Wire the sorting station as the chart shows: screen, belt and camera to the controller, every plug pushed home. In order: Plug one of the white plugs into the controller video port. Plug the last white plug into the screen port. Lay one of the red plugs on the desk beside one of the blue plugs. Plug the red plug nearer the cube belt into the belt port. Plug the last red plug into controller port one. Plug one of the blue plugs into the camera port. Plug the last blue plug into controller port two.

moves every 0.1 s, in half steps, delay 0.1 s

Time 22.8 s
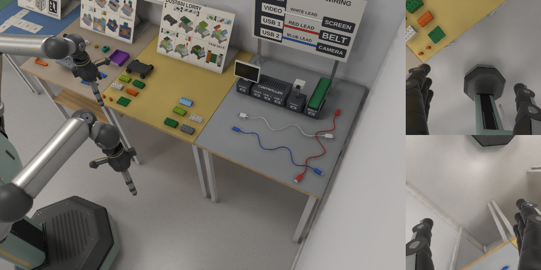C554 R406751392500600500462500593126t500425645i523574647m500574647r477574647e357681335 L365737483500600500537500407126t500576645i523426647m500426647r477426647e289671485

R498498500 L498498500
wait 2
R498500498 L498494498
Re506496500 L498490498e504492500
L498488500e504490502
Re508494498 L496488500e504488502
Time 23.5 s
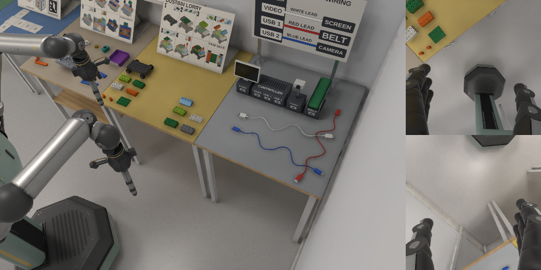C554 R406751392500600500463500593126t500425645i523574647m500574647r477574647e357680335 L365735483500600500537500407126t500576645i523426647m500426647r477426647e289670485

Re508494498 L496486500e504488500
Re508492498 L498482500e504486500
R496500500e510492498 L498480500e506484500
Re510490498 L498478498e506480498
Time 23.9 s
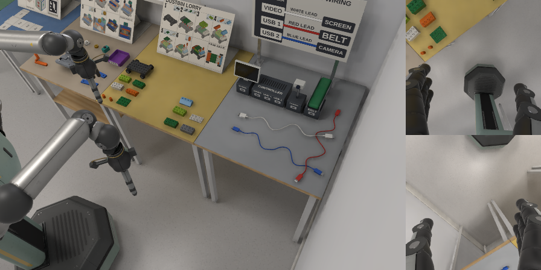C554 R406751392500600500463500593126t500425645i523574647m500574647r477574647e359678334 L365732483500600500537500407126t500576645i523426647m500426647r477426647e289667485

Re512488498 L498476498e504478498
Re512488496 L498474500e504476500
Re512486496 L498472500e504474500
Re514484498 L498468500e506472498
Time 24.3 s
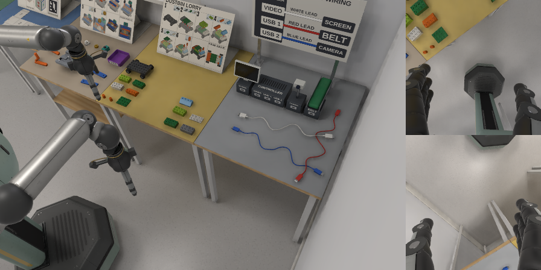C554 R406751392500600500462500593126t500425645i523574647m500574647r477574647e361675332 L365727483500600500537500407126t500576645i523426647m500426647r477426647e289662485

Re514486498 L496468500e506472498
Re514484496 L498466500e504470500
Re514482498 L498464498e504466500
Re514480498 L498462498e504464500
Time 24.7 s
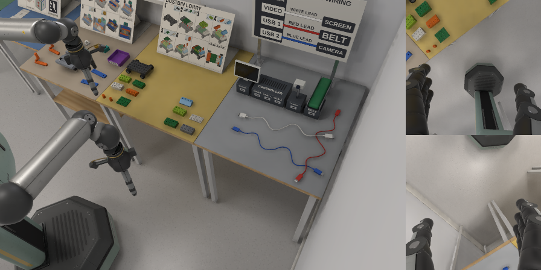C554 R406751392500600500463500593126t500425645i523574647m500574647r477574647e363672331 L365719483500600500537500407126t500576645i523426647m500426647r477426647e289655485

Re514482498 L496462500e506464498
Re514482498 L498462500e506464498
Re514480500 L498458500e506462498
Re516480500 L498456500e506460498
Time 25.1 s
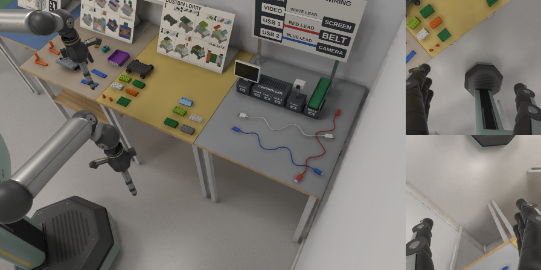C554 R406751392501600500462500593126t500425645i523574647m500574647r477574647e366667330 L365711483500600500537500407126t500576645i523426647m500426647r477426647e289647485

R496500500e516480500 L496456500e506460498
Re514480502 L496456500e506460498
Re514478502 L498456500e506460496
Re514480502 L498454498e506460494
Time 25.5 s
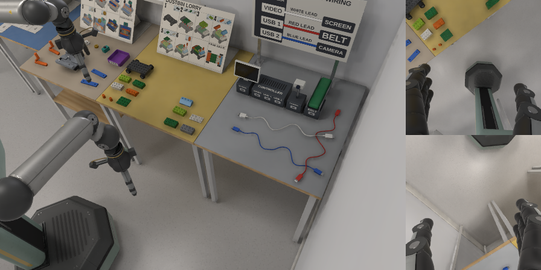C554 R406751393500600500462500593126t500425645i523574647m500574647r477574647e369662329 L365701483500600500537500407126t500576645i523426647m500426647r477426647e289637485

R498498498e514480502 L498452498e506460494
Re514480504 L498452500e506458494
Re514480506 L498452500e506458494
Re514480506 L496454500e506458496
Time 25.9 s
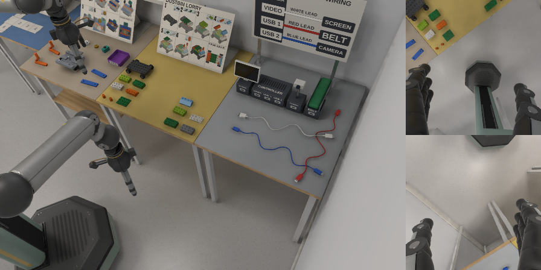C554 R406751392500600500462500593126t500425645i523574647m500574647r477574647e372657329 L365691483500600500537500407126t500576645i523426647m500426647r477426647e289628484

Re512480506 L496454500e506458498
Re512480506 L496458500e506460498
Re512480508 L498458498e506460498
Re512480508 L498456498e506458498
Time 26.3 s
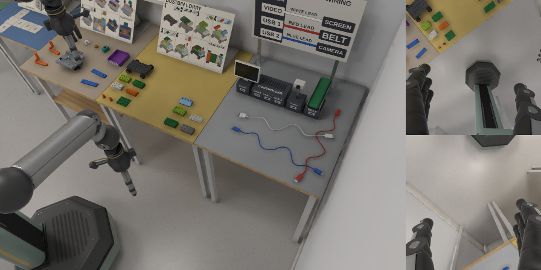C554 R406751392500600500462500593126t500425645i523574647m500574647r477574647e374652330 L365682483500600500537500407126t500576645i523426647m500426647r477426647e289618484

R496498500e512482508 L498456500e506460498
Re512482508 L496456500e506460498
Re510482510 L496456500e506460498
Re510482510 L496458500e506462498
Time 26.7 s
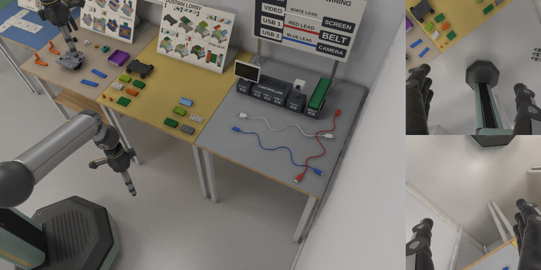C554 R406751392500600500462500593126t500425645i523574647m500574647r477574647e377648331 L365672483500600500537500407126t500576645i523426647m500426647r477426647e289609484

Re510484510 L498460500e506462498
Re510484510 L498458500e506462498
Re510484510 L496458498e506462498
Re508484510 L496458498e506462498
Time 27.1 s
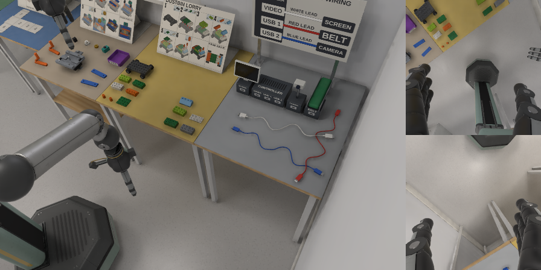C554 R406751392500600500462500593126t500425645i523574647m500574647r477574647e379643332 L365663483500600500537500407126t500576645i523426647m500426647r477426647e289600484

Re508484510 L496460500e506462498
Re508484510 L498460500e508462498
Re508484512 L498462500e508464502
R496496500e508484512 L498464500e506462504
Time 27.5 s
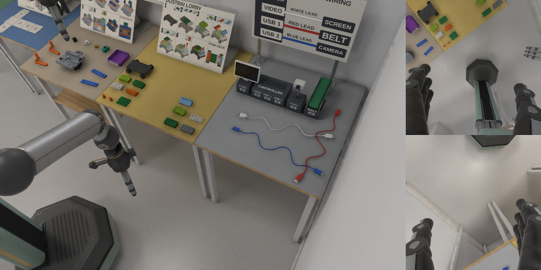C554 R406751392500600500462500593126t500425645i523574647m500574647r477574647e381640334 L365654483500600500537500407126t500576645i523426647m500426647r477426647e289591484

Re508484512 L496468500e504464506
Re506486512 L496468500e506468504
Re506490510 L496468500e506472500
R498498498e504492508 L496470500e506474498
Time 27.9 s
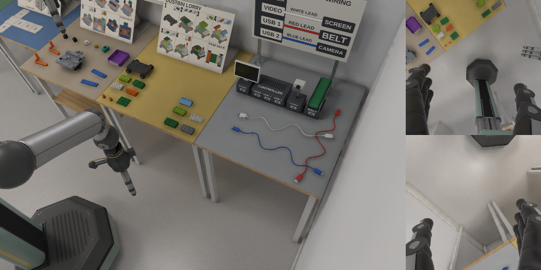C554 R406751393500600500462500593126t500425645i523574647m500574647r477574647e382636336 L365647483500600500537500407126t500576645i523426647m500426647r477426647e289583485

Re504492508 L496474498e506478496
Re504492508 L496476498e506480496
Re504494508 L496476500e508480496
Re502494508 L498478500e508482498
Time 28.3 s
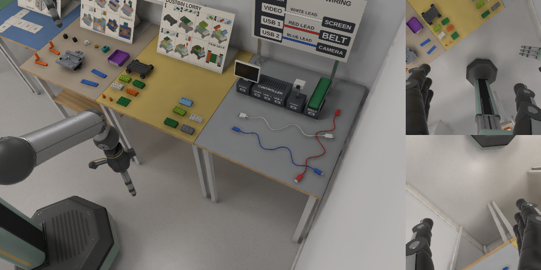C554 R406751392500600500462500593126t500425645i523574647m500574647r477574647e383634337 L365642483500600500537500407126t500576645i523426647m500426647r477426647e289577485

L498482500e508486498
L496484500e506488496
R498496500 L496486500e506490496
L496488498e508492496
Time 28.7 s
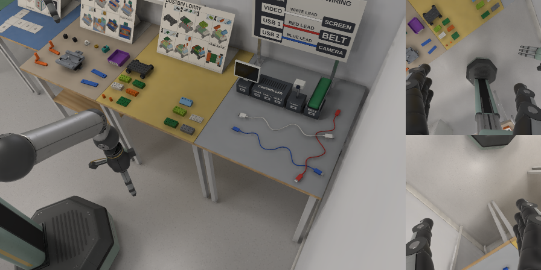C554 R406751392500600500462500593126t500425645i523574647m500574647r477574647e383632338 L365638483500600500537500407126t500576645i523426647m500426647r477426647e289573486

L496490498e508494498
hold
hold
hold
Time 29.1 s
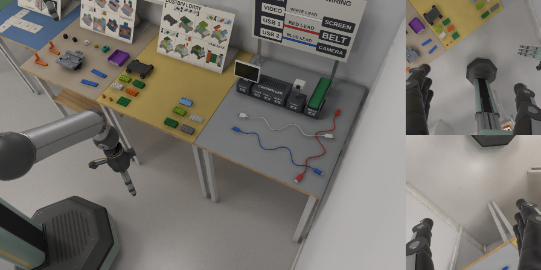C554 R406751392500600500462500593126t500425645i523574647m500574647r477574647e384631338 L365637483500600500537500407126t500576645i523426647m500426647r477426647e289571486

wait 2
Ri500506498r500506498
Ri500516492r500516492
Ri500517491r500517491
Ri500523485r500523485
Ri500517488r500517488
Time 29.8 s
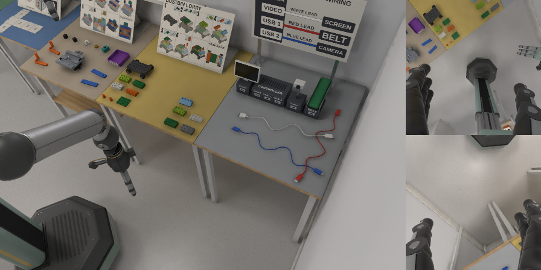C554 R406751392500600500462500593126t500425645i523586641m500574647r477586641e384631338 L365637483500600500537500407126t500576645i523426647m500426647r477426647e289571486

hold
hold
hold
R496504488500498500500t500502500m500498500e502516488
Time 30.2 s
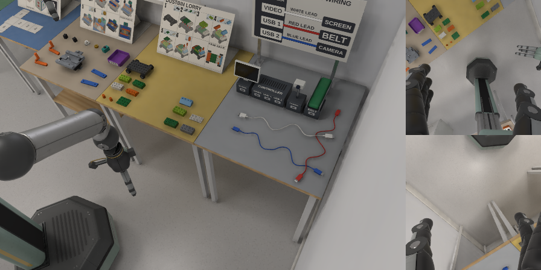C554 R406751392500600500462500593126t500424645i523602630m500574647r477602630e384631338 L365637483500600500537500407126t500576645i523426647m500426647r477426647e289571486

R495514474500492500500t500506500m500495500e501528470
R493528450502484498500t500509500m500492500e499542444
R490540430502480498500t500510500m500490500e494556420
R490550410504474500500t500510500m500489500e484568406
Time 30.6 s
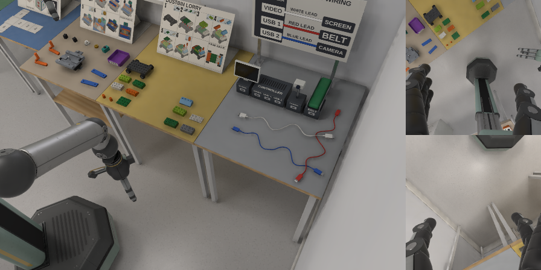C554 R405755385501600501455500589118t500431645i523602630m500567647r477602630e383637331 L365637483500600499537500407126t500576645i523426647m500426647r477426647e289571486

R487558400502470500500t500509500m500489500e474564407
R487560396502468498500t500507499m500489499e468550411
R487558398504468498500t500506499m500489499e464542419
R490552408504472500500t500506500m500489500
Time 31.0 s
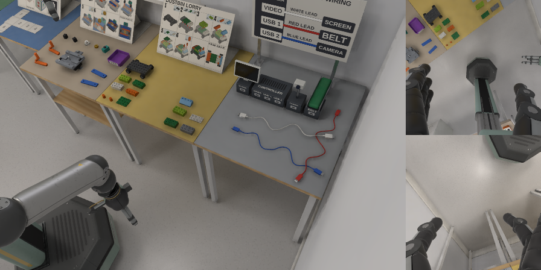C554 R403769363501600503436498577095t500441645i523602630m500554647r477602630e378649311 L365637483500600500537500407126t500576645i523426647m500426647r477426647e289571486

R492542424502476500500t500507500m500489497
R491534444500482500500t500508500m500489492e479524469 L496500504
R495518468500490498500t500509500m500488488
R498506486500496498500t500509498m500489487
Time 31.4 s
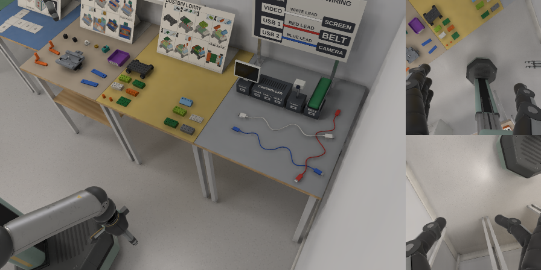C554 R401778348500600504424497565074t500448645i523602630m500539642r477602630e372655299 L365637483500600500537500407126t500576645i523426647m500426647r477426647e289571485

Rt500509495m500490491
Rt500509492m500490495
Rt500509489m500498498
Rt500509487m500497499
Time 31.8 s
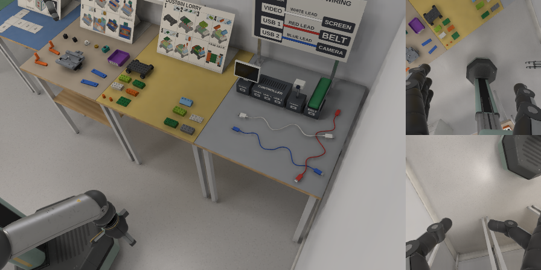C554 R401778347501600504424498565050t500459640i523602630m500527631r477602630e371656297 L365637483500600500537500407126t500576645i523426647m500426647r477426647e289571485

Rt500510490m500497500
R496496502t500509494
R494496502t500508498
Rt500496504m500497499
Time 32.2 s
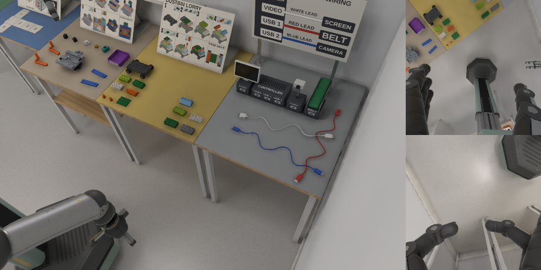C554 R401778347501600504424498565036t500470628i523602630m500524630r477602630e371656297 L365637483500600500537500407126t500576645i523426647m500426647r477426647e289571485

Rt500504501m500499500
hold
Rm500501501
Rt500503499 B501499501
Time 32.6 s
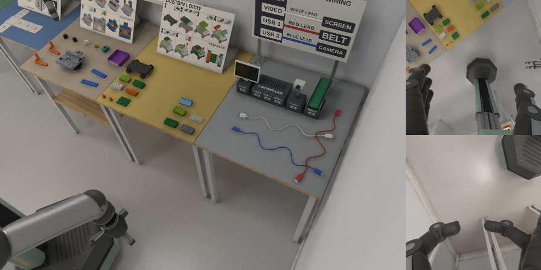C554 R401778347501600504424498565032t500473629i523602630m500523630r477602630e371656297 L365637483500600500537500407126t500576645i523426647m500426647r477426647e289571485

B502495506
B505489512
R500498500 B508483518
B511478524
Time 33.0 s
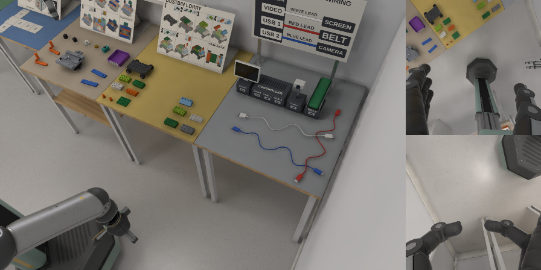C554 R404778349501600504422498563031t500475629i523602630m500523631r477602630e374656298 L365637484500600499539499408126t500576645i523426647m500426647r477426647e289571484

B514472530
B517467536
B519463541
B521459545
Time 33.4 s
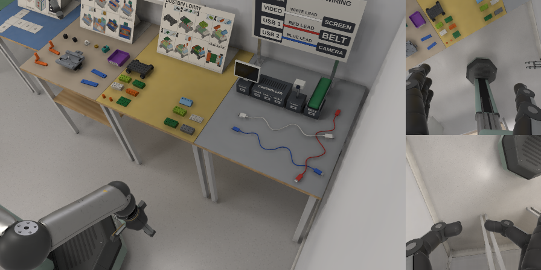C554 R419778354500600504416498555031t500475629i523602630m500523631r477602630e392656300 L367637484500600500548500412126t500576645i523426647m500426647r477426647e291571478

B524454551
B526450555
B527448558
B529446561
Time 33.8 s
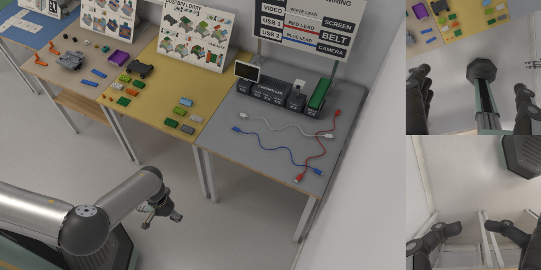C554 R441778365499600504409498541031t500475629i523602630m500523631r477602630e422656307 L369637485500600500561500421126t500576645i523426647m500426647r477426647e295571468

B532441566
B533439568
B533439569
B534438569
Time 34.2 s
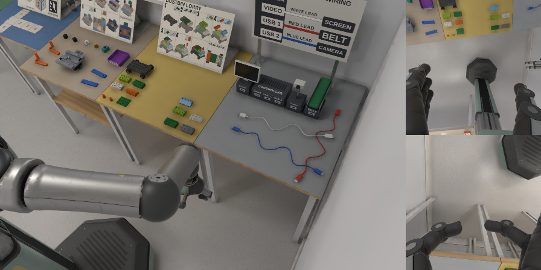C554 R466778384499600504402498522031t500475629i523602630m500523631r477602630e458656324 L371637488500600500576500435126t500576645i523426647m500426647r477426647e302571456

B535436571
B534437570
B534437571
B534439569
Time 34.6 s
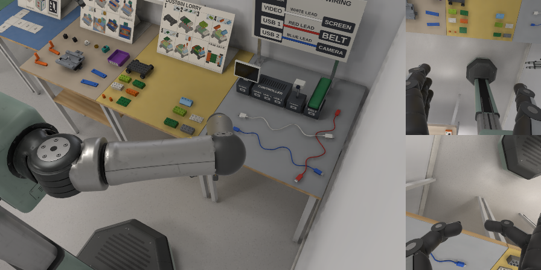C554 R488778410498600504400498500031t500475629i523602630m500523631r477602630e493656349 L373637490500600500588500453126t500576645i523426647m500426647r477426647e312571444

B534439569
B532441566
B531441566
B530445562
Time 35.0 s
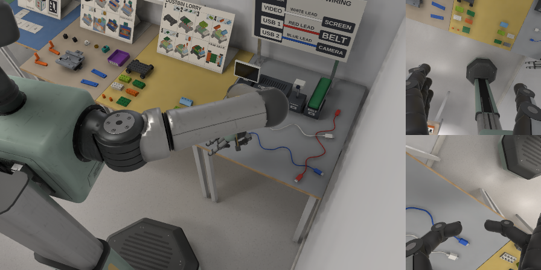C554 R503778439497600503402498479031t500475629i523602630m500523631r477602630e521656380 L374637494500600500596500472126t500576645i523426647m500426647r477426647e324571436

B528448558
B525452553
B523455550
B522459546
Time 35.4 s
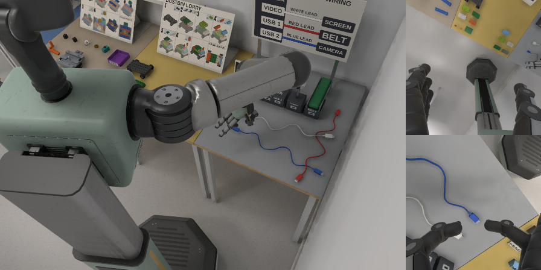C554 R511778465496600502407498463031t500475629i523602630m500523631r477602630e539656411 L375637497500600500599500489126t500576645i523426647m500426647r477426647e335571431

B519464540
B516469535
B513473530
B510478524
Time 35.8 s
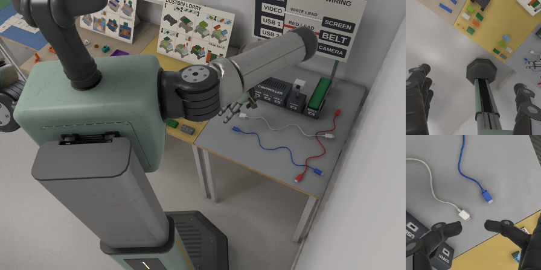C554 R514778484496600502412498452031t500475629i523602630m500523631r477602630e549656435 L374637499500600500600500502126t500576645i523426647m500426647r477426647e343571428

B507484517
B505490511
hold
hold
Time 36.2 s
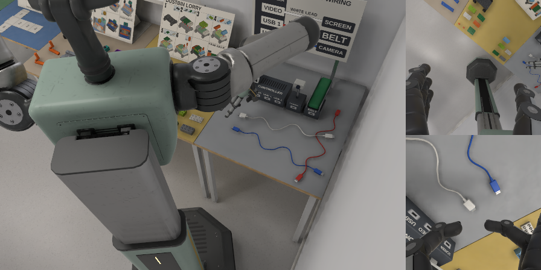C554 R514778491496600502415498448031t500475629i523602630m500523631r477602630e552656446 L374637499500600500600500506126t500576645i523426647m500426647r477426647e347571427

hold
hold
hold
hold
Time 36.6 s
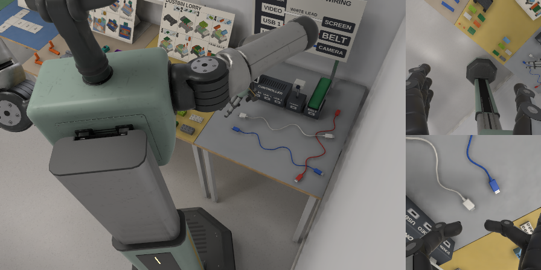C554 R514778491496600502415498448031t500475629i523602630m500523631r477602630e552656446 L374637499500600500600500506126t500576645i523426647m500426647r477426647e348571427

hold
hold
hold
R500502498500492500500
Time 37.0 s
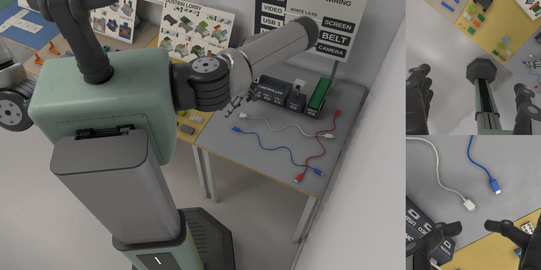C554 R514778491496600502415498448031t500475629i523602630m500523631r477602630e552656446 L374637499500600500600500506126t500576645i523426647m500426647r477426647e348571428

R502510500500482500500
R504522504500468500500
R506534506500456500500
R506542506500450500500e478530517
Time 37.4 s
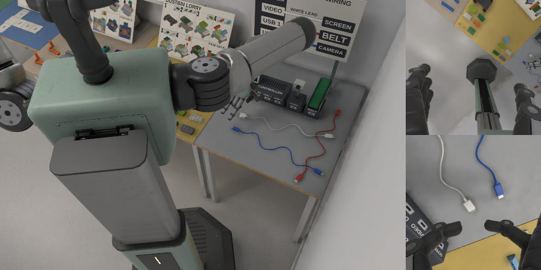C554 R515782492496600501426497433031t500475629i523602630m500523631r477602630e551657448 L374637499500600500600500506126t500576645i523426647m500426647r477426647e348571428

R506546504500448500500e478534513
R506556504500450500500e470538517
R506566506502454500500e466546517
R502558502502470500500e470544513
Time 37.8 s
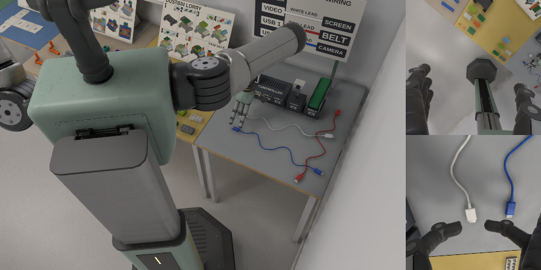C554 R517794493496600499456497410031t500475629i523602630m500523631r477602630e545664451 L374637499500600500600500506126t500576645i523426647m500426647r477426647e348571428

R502544498500484500500
R500534498
R500526498
R498518498
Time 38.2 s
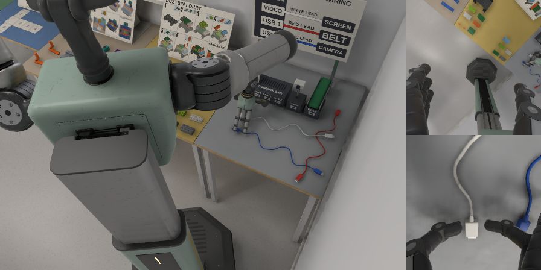C554 R517804493496600498467497406031t500475629i523602630m500523631r477602630e540671453 L374637499500600500600500506126t500576645i523426647m500426647r477426647e348571428

R498510498
R500504498
hold
hold
hold
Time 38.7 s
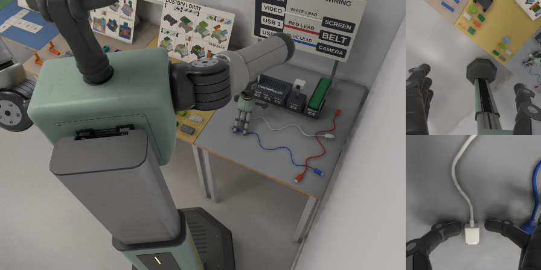C554 R517806494496600498466497406031t500475629i523602630m500523631r477602630e539674453 L374637499500600500600500506126t500576645i523426647m500426647r477426647e348571428

R496498498m500498500
R494498500500502500500t500504501m500495500
hold
Rt500504500m500495500
Rt500503500m500495500
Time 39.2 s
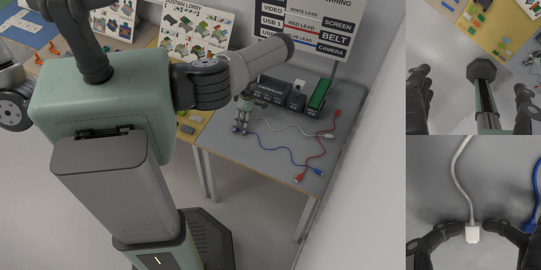C554 R517806494496600498465497406023t500478629i523602630m500519631r477602630e538674453 L374637499500600500600500506126t500576645i523426647m500426647r477426647e348571428

Rt500503500m500495500
Rt500503500m500495500
Rt500499500m500499499
Rt500504497i500499501m500491494r500499501
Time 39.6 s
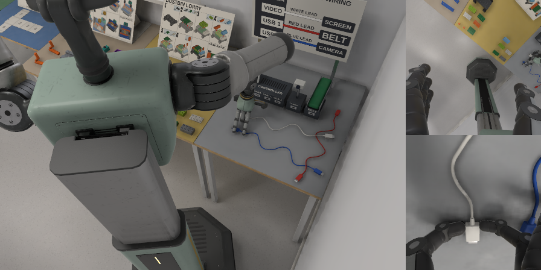C554 R517806494496600498466497406018t500480629i523602630m500516631r477602630e538674453 L374637499500600500600500506126t500576645i523426647m500426647r477426647e348571428

Rt500510494i500496503m500482488r500496503
R498490498t500515491i500493506m500477484r500493506
R498478498i500493505m500479487r500493505
R500462500502506500500t500515492i500494505m500478486r500494505
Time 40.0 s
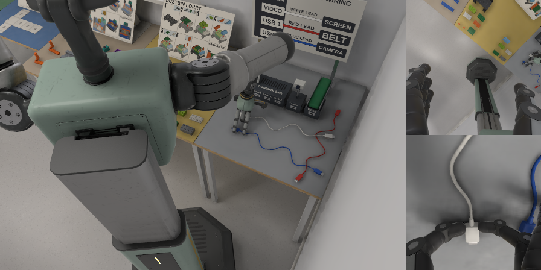C554 R516805494496600498466497406015t500480628i523598633m500514629r477598633e539673453 L374637499500600500600500506126t500576645i523426647m500426647r477426647e348571428

R502448500500514500500i500494505r500494505
R502446504500528500500i500493504m500477486r500493504
R502452506500542500500
R504466506498552500500i500495503r500495503
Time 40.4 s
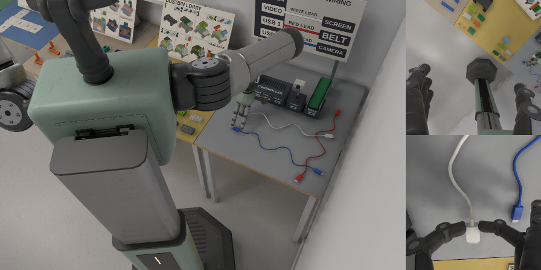C554 R517795494496600500451497413015t500481628i523589639m500514630r477589639e544668451 L374637499500600500600500506126t500576645i523426647m500426647r477426647e348571427

R504482506498558500500i500493504m500477485r500493504
R504492508500558500500
R504494508500558500500
R504494506500558500500i500496502r500496502e500504498
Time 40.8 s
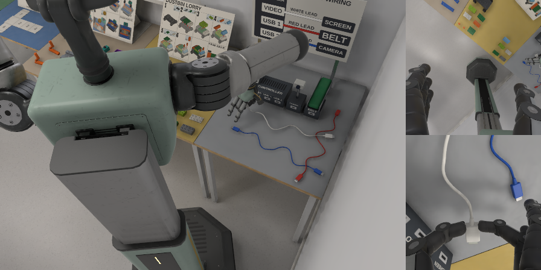C554 R518792497495600501419497441015t500481628i523583643m500514630r477583643e547667448 L374637499500600500600500506126t500576645i523426647m500426647r477426647e348571428

R504496506500558500500
R504496508500558500500
R504500506500560500500
R504502506500558500500i500498501r500498501
